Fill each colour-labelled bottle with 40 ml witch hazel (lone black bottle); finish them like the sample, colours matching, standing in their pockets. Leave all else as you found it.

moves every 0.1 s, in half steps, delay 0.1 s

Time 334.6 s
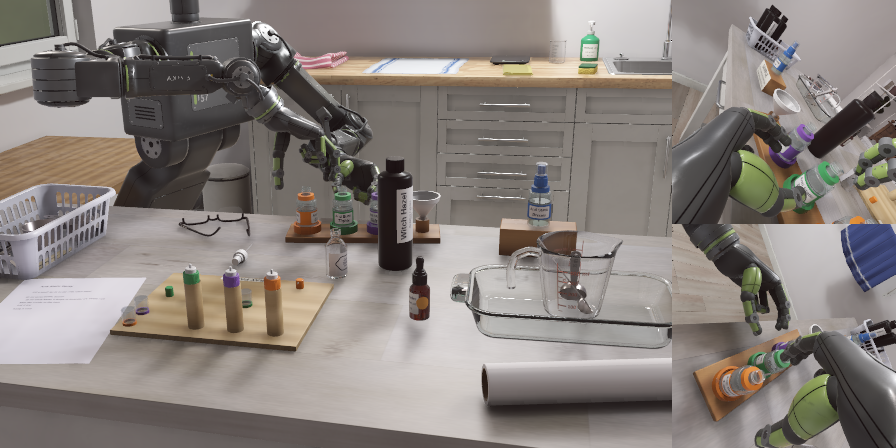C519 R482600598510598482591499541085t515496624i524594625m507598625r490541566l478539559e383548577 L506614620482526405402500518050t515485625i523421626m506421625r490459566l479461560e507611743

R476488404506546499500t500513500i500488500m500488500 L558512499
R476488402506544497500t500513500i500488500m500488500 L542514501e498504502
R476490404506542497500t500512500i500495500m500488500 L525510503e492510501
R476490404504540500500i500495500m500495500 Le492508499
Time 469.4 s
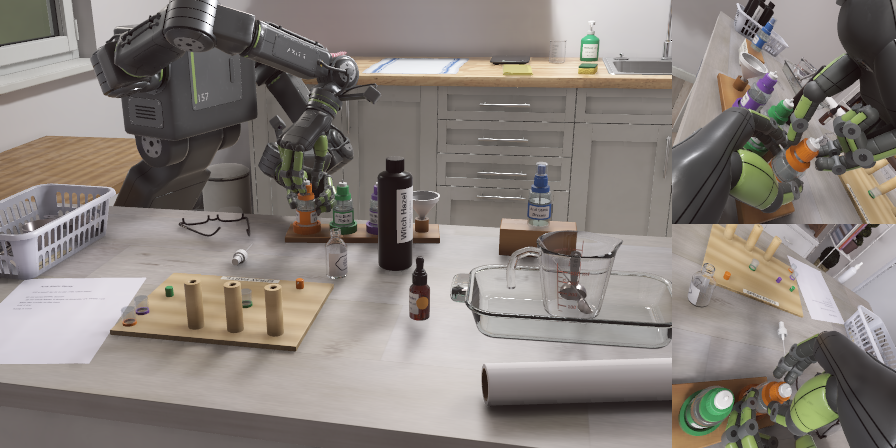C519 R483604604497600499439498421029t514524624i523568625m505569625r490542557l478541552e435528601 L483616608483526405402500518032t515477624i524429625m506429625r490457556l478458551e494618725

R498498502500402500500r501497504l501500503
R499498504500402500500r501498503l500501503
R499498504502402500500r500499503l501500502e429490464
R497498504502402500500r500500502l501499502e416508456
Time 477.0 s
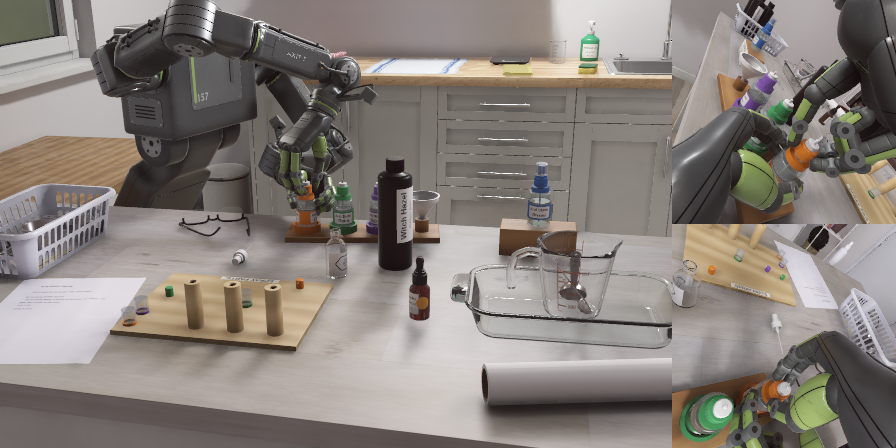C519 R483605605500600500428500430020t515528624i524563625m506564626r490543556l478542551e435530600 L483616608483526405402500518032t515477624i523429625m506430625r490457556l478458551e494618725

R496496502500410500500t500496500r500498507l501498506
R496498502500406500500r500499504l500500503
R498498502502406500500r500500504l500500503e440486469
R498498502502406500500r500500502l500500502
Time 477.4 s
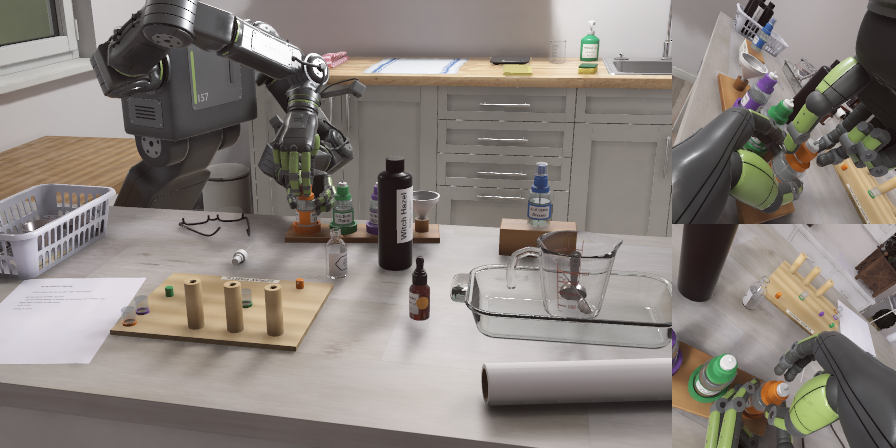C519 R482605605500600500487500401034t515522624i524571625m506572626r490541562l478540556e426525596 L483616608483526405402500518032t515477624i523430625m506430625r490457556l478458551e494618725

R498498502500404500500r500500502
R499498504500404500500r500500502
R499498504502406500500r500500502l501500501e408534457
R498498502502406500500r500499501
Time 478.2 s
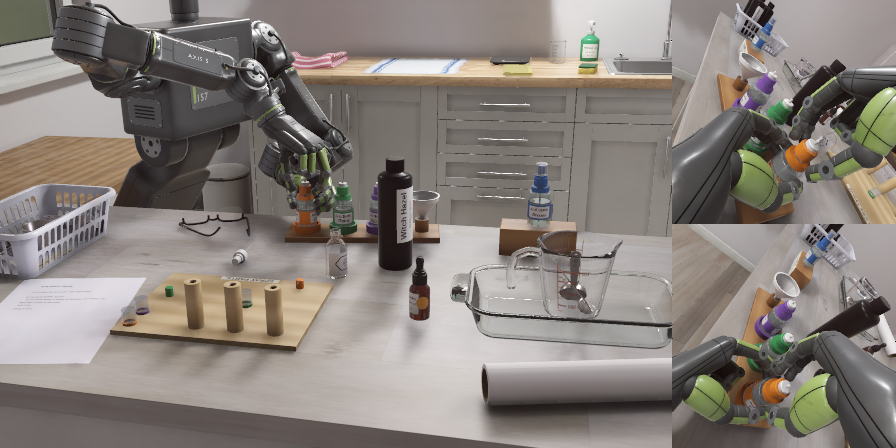C519 R482605605500600500596500471034t515522624i524571625m506572626r490540566l479540559e393531582 L483616608483526405402500518032t515477624i523430625m506430625r490457556l478458551e494618726

R500496502500434498500e481526492
R500496500500444498500e484544488
R500498502500466498500
R500498502500488500500
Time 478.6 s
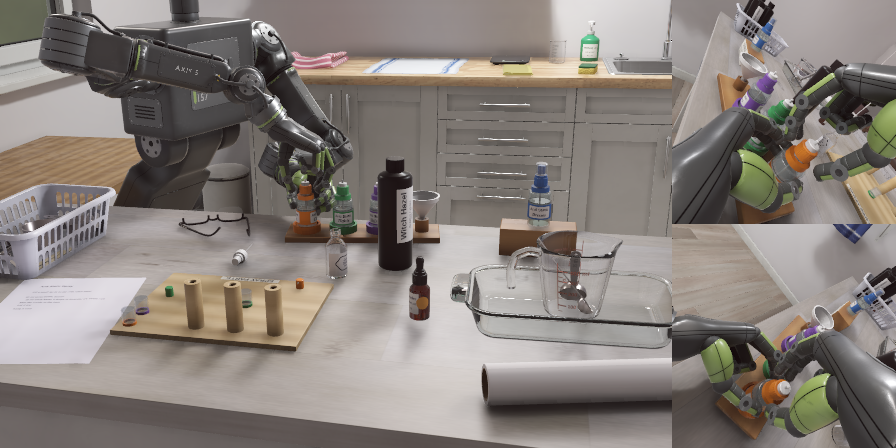C519 R482604605500600500598500517034t515522624i524571625m506572626r490540566l479539560e388536581 L483616608483526405402500518032t515477624i523430625m506430625r490457556l478458551e494618726

hold
hold
hold
hold
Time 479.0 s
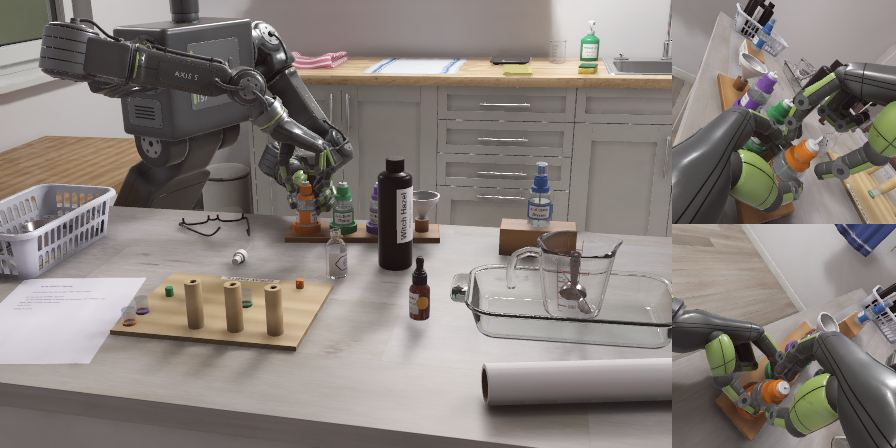C519 R482604605500600500597500523034t515522624i524571625m506572626r490540566l479539560e388538580 L483616608483526405402500518032t515477624i523430625m506430625r490457556l478458551e494618726

hold
hold
hold
hold
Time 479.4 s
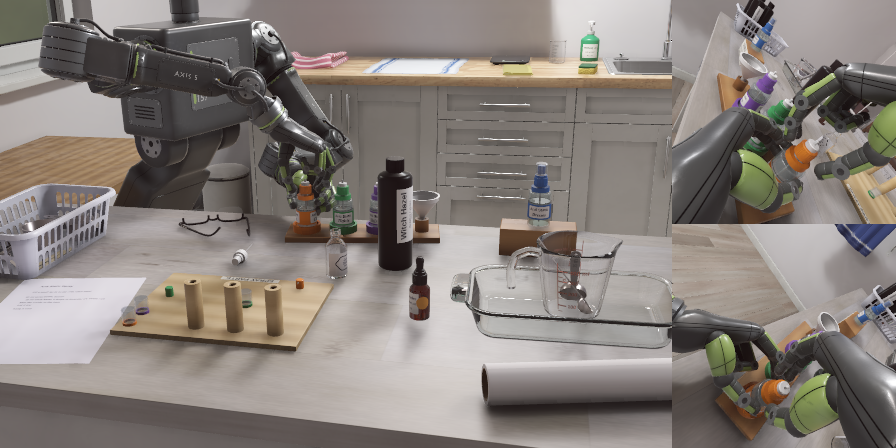C519 R482605605500600500597500523034t515522624i524571625m506572626r490540566l479539560e388538580 L483616608483526405402500518032t515477624i523430625m506430625r490457556l478458551e494618725

hold
hold
hold
hold
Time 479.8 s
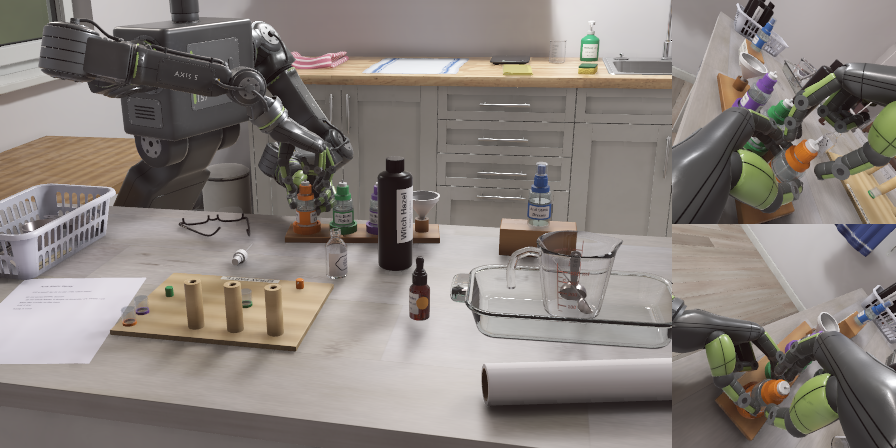C519 R482605605500600500597500523034t515522624i524571625m506572626r490540566l479539560e388538580 L483616608483526405402500518032t515477624i523430625m506430625r490457556l478458551e494618725

hold
Rt500505500i500496500m500494499
R499498504
R499498504500502500500t500505500i500496500m500494500
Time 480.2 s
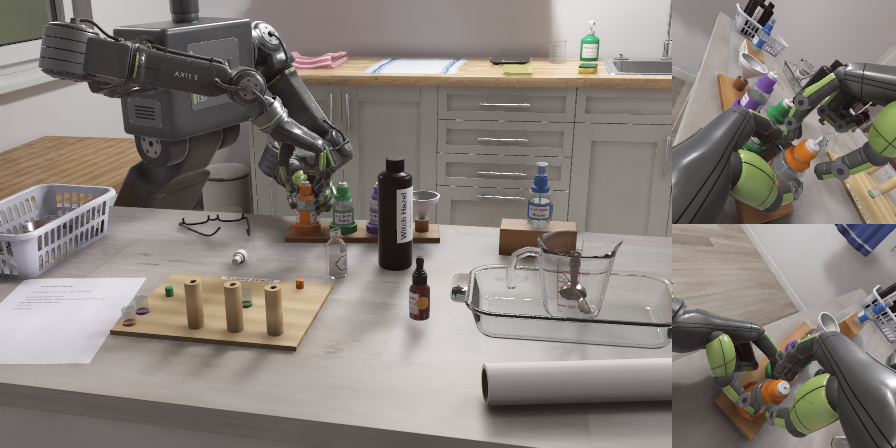C519 R482605605500600500597500523032t515523624i524570625m506571626r490540566l479539560e388538580 L483616608483526405402500518032t515477624i523430625m506430625r490457556l478458551e494618725

Rt500505500i500495500m500495500
R500498502500502500500t500504500m500495500
R500498502500504500500t500504500i500495500m500495500
R500498502500512500500t500504500i500495500m500498500
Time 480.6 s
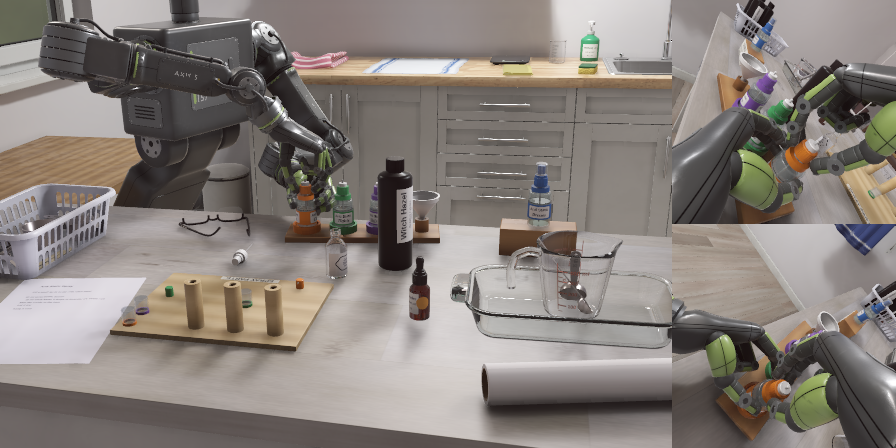C519 R482605605500600501598500521019t515529624i524564625m506563625r490540566l479539560e388537580 L483616608483526405402500518032t515477624i523430625m506430625r490457556l478458551e494618725

R498498502498524500500t500499500i500495500m500500499
R499498504498544502500t500501499i500499500m500498499e502506498
R499500504500560502500t501509498i499497499m500494498r500500499l500500499
R500500504500576500500t502517495i499495498m499491497r500500497l501500497e522522495
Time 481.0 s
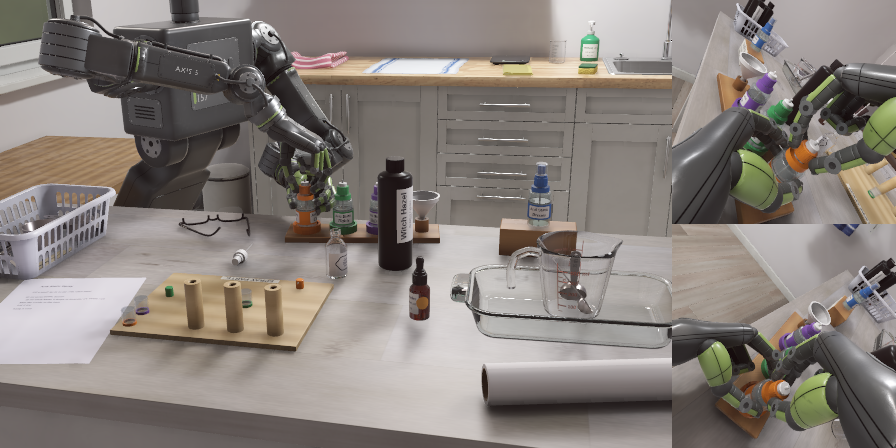C519 R482605605499600500600501503017t515529625i524561626m507563625r490540566l479539560e389537580 L483616608483526405402500518032t515477624i523430625m506430625r490457556l478458551e494618725

R500498504498588498500t502518495i499493498m499490497e542528497
R502498502498598498500t502518494i498492497m499489496r500500497l501501497
R502498502500606500500t502519494i498491497m500488495r500500497l501501497
R502498502500610500500i498492497e602486526
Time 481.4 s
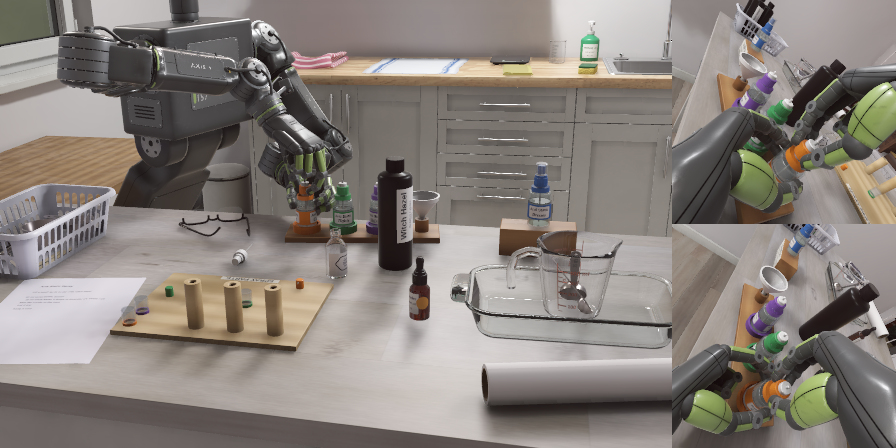C519 R482605605500600500582500443014t516532624i524560625m506562626r490540563l479539557e397541580 L483616608483526405402500518032t515477624i523430625m506430625r490457556l478458551e494618725

R500498502498612500500t501519493r500500497l500500498e605480536
R500496500498610502500m499489495r500500497l500500498
R498498500498610502500e590482547
R498498500498610502500r500501498l500501498e581460557
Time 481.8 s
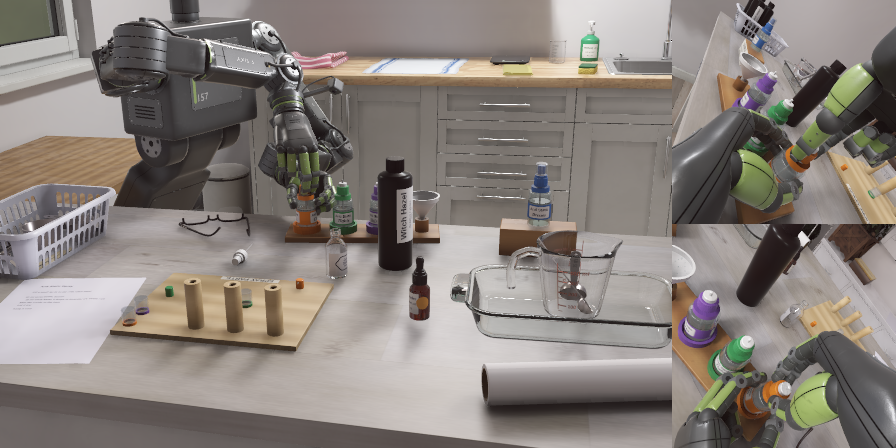C519 R483605605501600500514500401013t516532624i523559625m507562626r491540559l479540554e419539587 L483616608483526405402500518032t515477624i523430625m506430625r490457556l478458551e494618725

R498498500498610502500e570452560
R498498500498600500500e554472548
R498496500498582500500r499501499l500501499e539486536
R498498502500554500500
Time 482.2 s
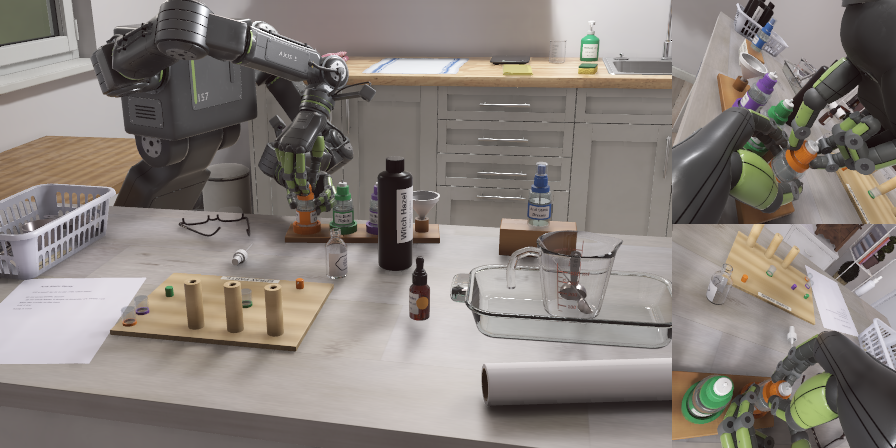C519 R483605605500600500438500422013t515532624i523559625m506562625r491541558l479541552e434531598 L483616608483526405402500518032t514477624i523430625m506430625r490457556l478458551e494618725

R498496502500524500500t501516495i499494498m499490496r499501499
Rt500514496i499495499m500491497r500501499
Rt500513496i499496498
Rr500501499
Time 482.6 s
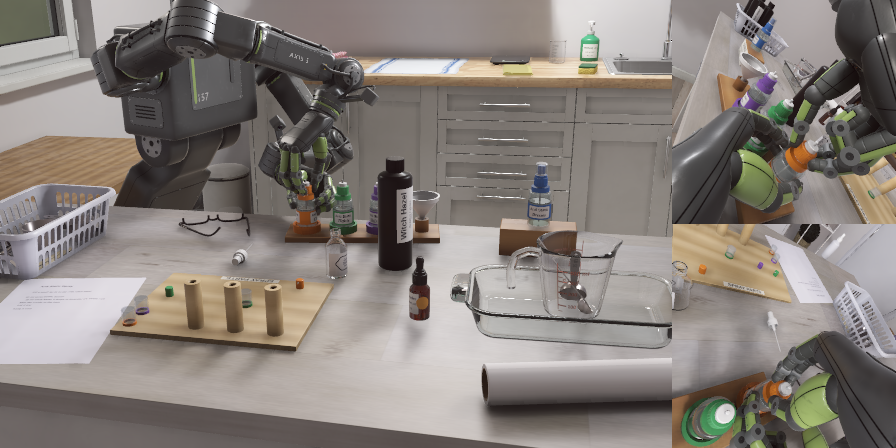C519 R483605605500600500421500439014t515532624i523560625m506562626r490542556l478542551e437531601 L483616608483526405402500518032t514477624i523430625m506430625r490457556l478458551e494618725

Rm499491496
hold
hold
hold
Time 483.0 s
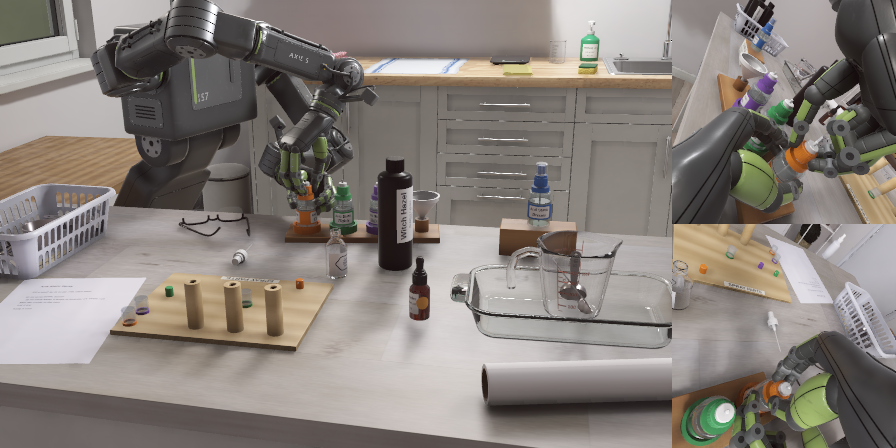C519 R483605605500600500421500439014t515532624i523560625m506562626r490543556l478542551e437531601 L483616608483526405402500518032t515477624i523430625m506430625r490457556l478458551e494618725

hold
Rt500508498i500497499m500495498
Rt500501500i500499500m500499500
R498498502500498500500t500498500i500502500m500502500 Lt501477493i500511497m500510497
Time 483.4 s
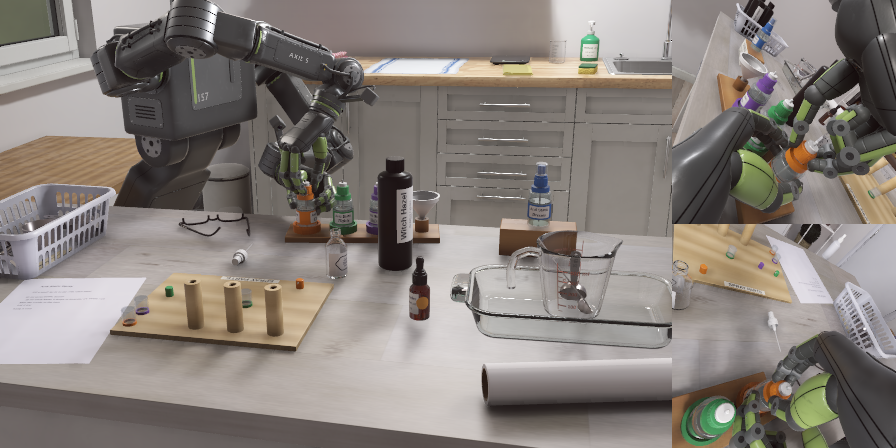C519 R483605605500600500421500439014t515531624i523560625m506562626r490543556l478542551e437531601 L483616608483526405402500518032t514477624i523430625m506430625r490457556l478458551e494618725

R498498502500490500500t500497500i500504500m500504500
R498498502500466500500t500493500i500509500m500509500r500499501l500499501e490484499
R498498502500440500500t500491499i500510500m500509499r500497503
R498496502500420500500t500494500i500507501m500505500r500498506l500498505
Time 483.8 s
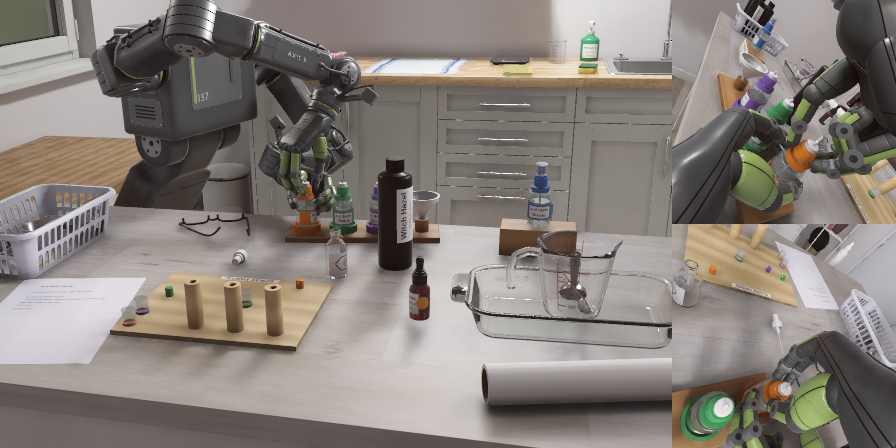C519 R483605605500600500429500430023t515527624i524564625m506566626r490542556l478542551e436530600 L483616608483526405402500518032t515477624i524430625m506429625r490457556l478458551e494618725

R498496502502412500500t500498500r500499504l500499504
R498498502502410500500r500500503l501498504e450480474
R498498502500408498500r500500502l501499504
R498498502500408500500m500500499r500500502l501500504
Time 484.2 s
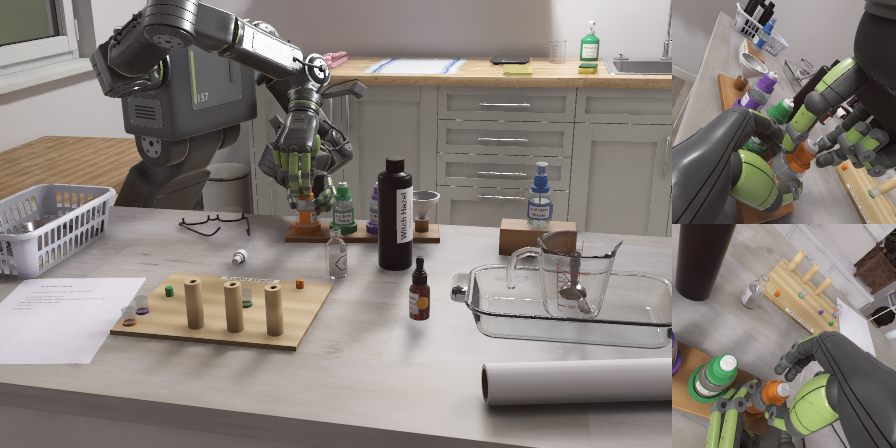C519 R482605605500600500484500401034t515522624i524571626m506572626r490540561l478539556e427525596 L483616608483526405402500518032t514477624i524430625m506429625r490457556l478458551e494618725

R499498504502410500500r500500502e427498467
R499498504502408500500r500500502
R497498504500408500500r500500502e410534455
R498498502500410500500r500500502 Lt502477494
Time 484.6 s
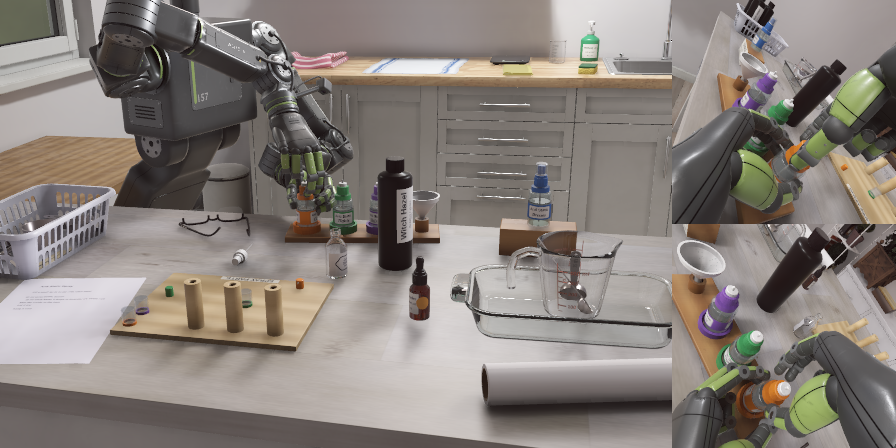C519 R482605605500600501544501410034t515522624i524571626m506571625r490540564l479539559e411525589 L483616608483526405402500518032t514477624i524430625m507429625r490457556l478458551e494618725

R498498500502410500500e414546468
R498498500502420498500
R500498500500434498500
R502496502500462498500
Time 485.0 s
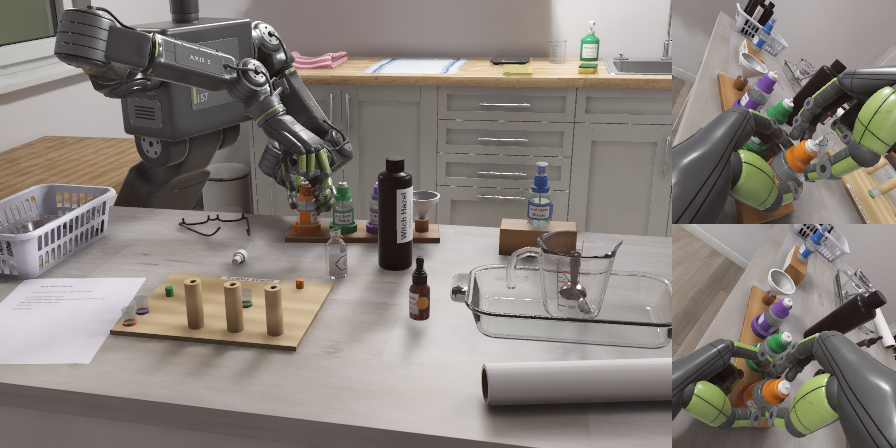C519 R482605605500600500593500464034t515522624i524571626m506572625r490540566l479539560e393533582 L483616608483526405402500518032t515477624i524430625m507429625r490457556l478458551e494618725

hold
hold
hold
hold
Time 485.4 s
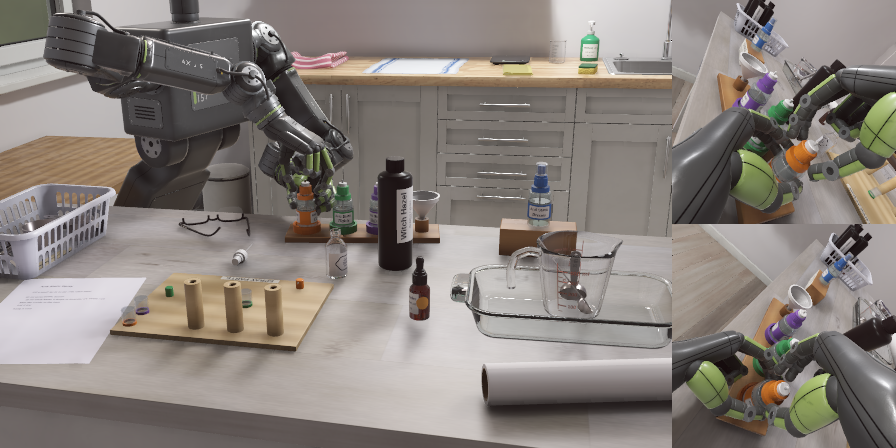C519 R482605605501600500598499481034t515522624i524571626m506572625r490540566l479539560e391534581 L483616608483526405402500518032t515477624i524430625m507429625r490457556l478458551e494618726

R498498502 Lt503477493
hold
R497498504500500502500
hold
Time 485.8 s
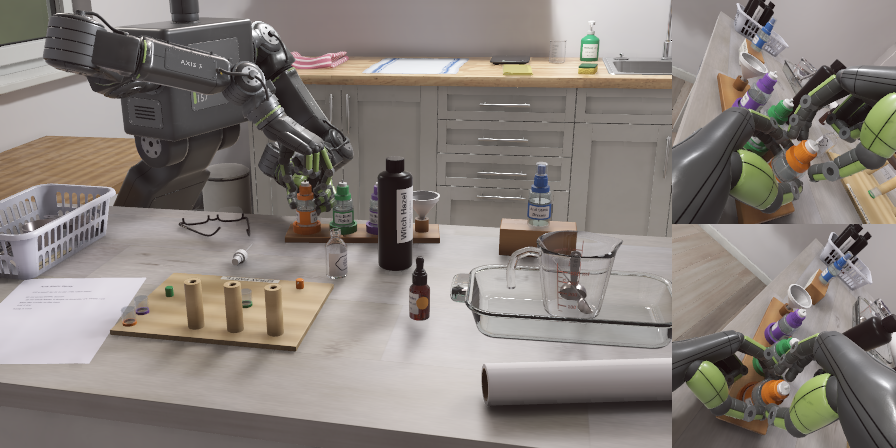C519 R482605605501600500598499480034t515522624i524571626m506572625r490540566l479539560e391534581 L483616608483526405402500518032t515477624i524430625m507429625r490457556l478458551e494618725

hold
hold
hold
hold
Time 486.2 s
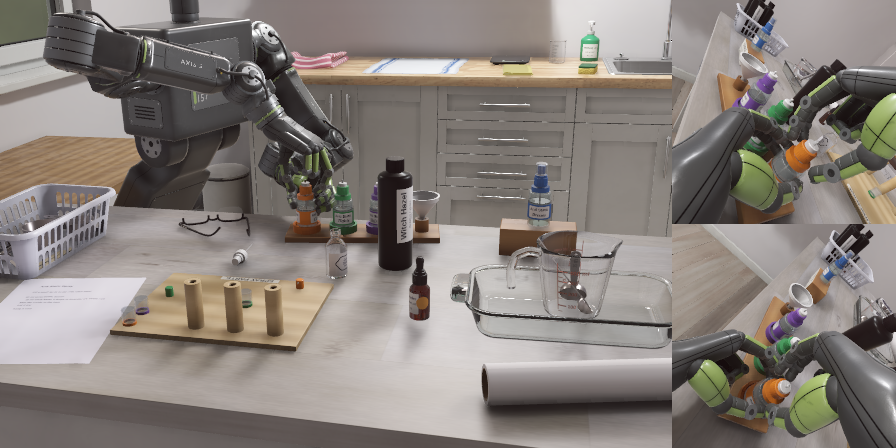C519 R482605605500600501598500481034t515522624i524571626m506572625r490540566l479539560e391534581 L483616608483526405402500518032t515476624i524429625m507429625r490457556l478458551e494618725

hold
hold
hold
hold
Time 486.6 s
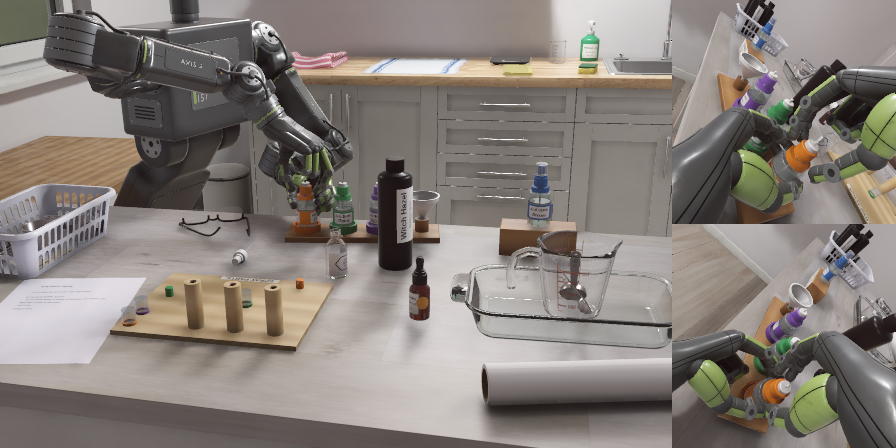C519 R482605605500600501598500481034t515522624i524571626m506572625r490540566l479539560e391534581 L483616608483526405402500518032t515476624i524429625m507429625r490457556l478458551e494618725

hold
hold
hold
hold
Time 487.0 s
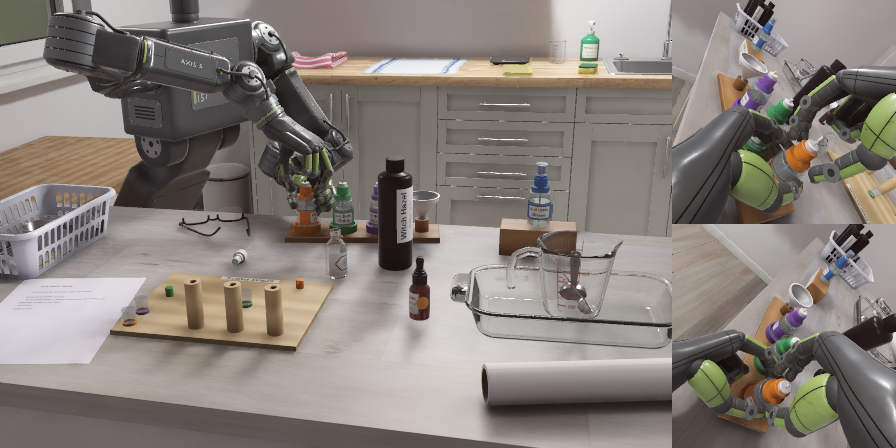C519 R482605605500600501598500481034t515522624i524571626m506572625r490540566l479539560e391534581 L483616608483526405402500518032t515476624i524429625m507429625r490457556l478458551e494618725

R500498502t500505500i500494500m500496500
hold
R500500502500502500500t500505500i500494499m500496500
Rt500504500i500493499m500496500
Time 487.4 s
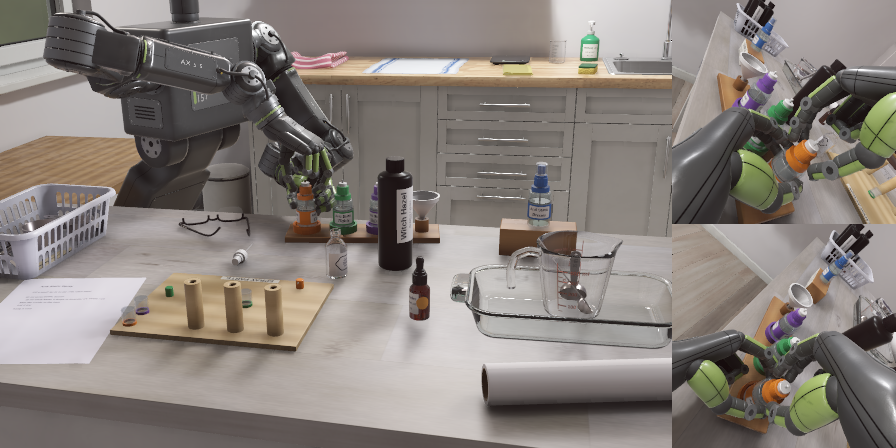C519 R482605605500600501598500481027t515525624i524567626m506569625r490540566l479539560e391534581 L483616608483526405402500518032t515476624i524429625m507429625r490457556l478458551e494618725

Rt500504500i500494500m500496500
R500496504498502500500t500504500m500496500 Lt504477493i498512497m499511496
Rt500504500i500501500m500496500
R498498502500504500500t500499500m500496501
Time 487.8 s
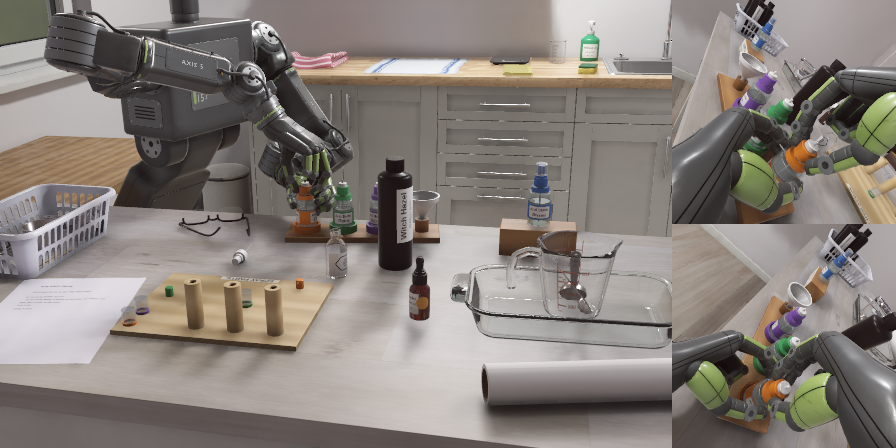C519 R482605605500600500598500479018t515530625i524562626m506564625r490540566l479539560e391534581 L483616608483526405402500518032t515477624i524430625m506429625r490457556l478458551e494618725

R498498502500512500500m500498500
R498498502500522500500t501512497i499492498m500496498r500500499l500500499
R499498504500528500500t502522493i498487496m500492495r500500497l500500497
R500498504500530500500t501515496i499491498m500494497
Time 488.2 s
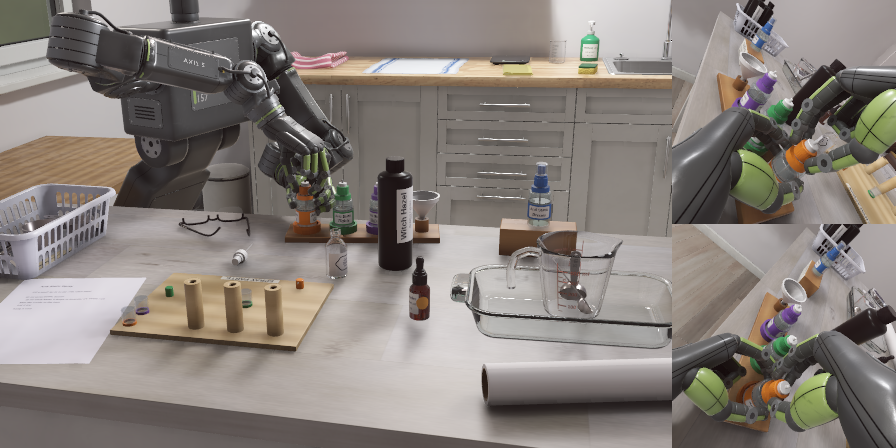C519 R482605605500600500595500470016t515530624i524562625m506562626r490540566l479539559e392534581 L483616608483526405402500518032t516477624i523429625m506430625r490457556l478458551e494618725

R500498502498530500500t502516495i498490498m500492497r500500497
R500498502498530500500t502519493i498489496m500491496r500500497l501501498
R499498504500530500500t503521493i498488496m499490496l501501498 Lt502477494
R499498504500530500500t503521492r500500497l501501498e527490507
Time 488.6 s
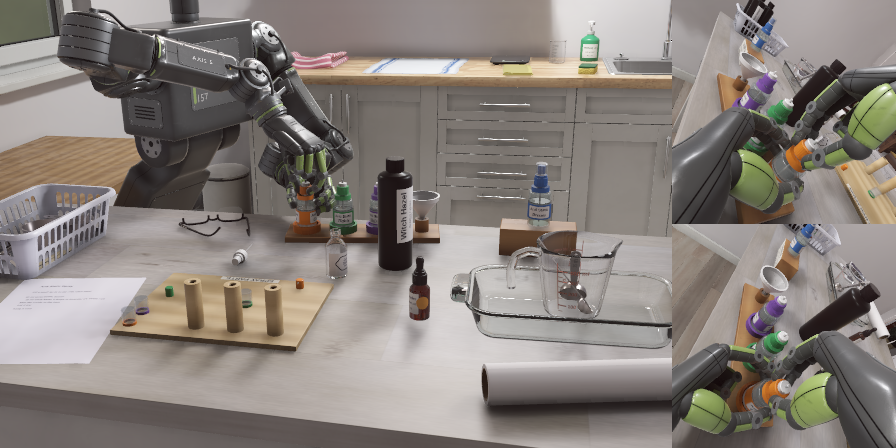C519 R482605605500600500586500449014t515532624i524561626m506562625r490540562l479540556e397534582 L483616608483526405402500518032t516477624i523429625m506430625r490457556l478458551e494618725

R498498502498530500500t503522492r500500497l500500498
R500498502498530500500i497488495m500490495l500500498
R500498502500530500500t504522491i497487495m500489495r500501498l500500498
R500498502500530500500t504523491r500501498l500501498
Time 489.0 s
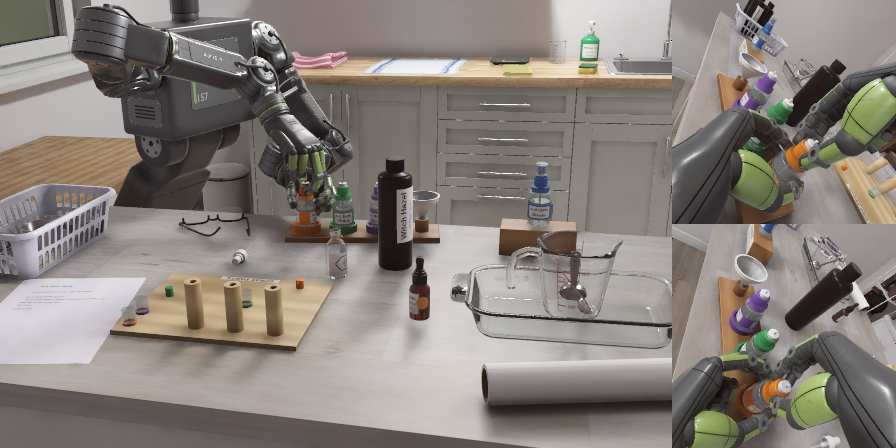C519 R482605605500600500572500431013t514533624i525560625m506562625r490540559l479540554e402532583 L483616608483526405402500518032t516477624i523429625m506430625r490457556l478458551e494618725

R500498502498530500500
R498498502498530500500t506527489i497486495m500487494r499501499e532492512
R498498502500530500500t507529488i497485494m500486494l500501499
R500498502500530500500r499502499
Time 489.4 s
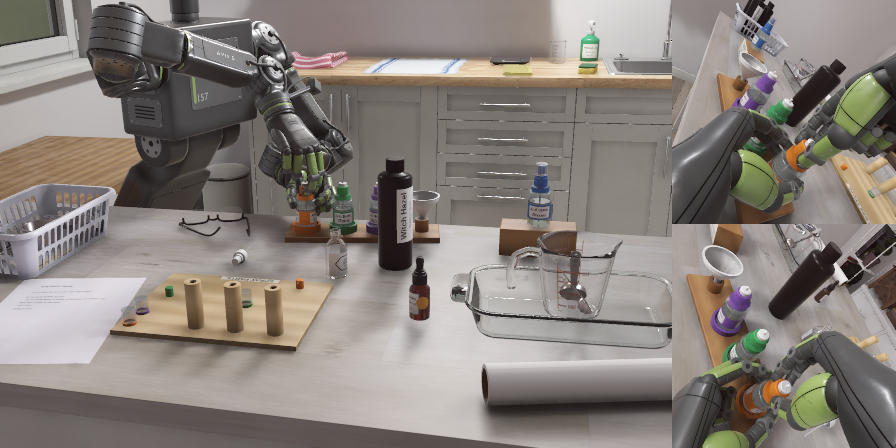C519 R482605605501600500555500416013t513533624i525560625m506562625r490541557l478541552e409531585 L483616608483526405402500518032t516477624i523429625m506430625r490457556l478458551e494618725

R500498502500530502500i496485494
R500498502500530502500t508529487
R498498502498530500500
R498498502498530500500
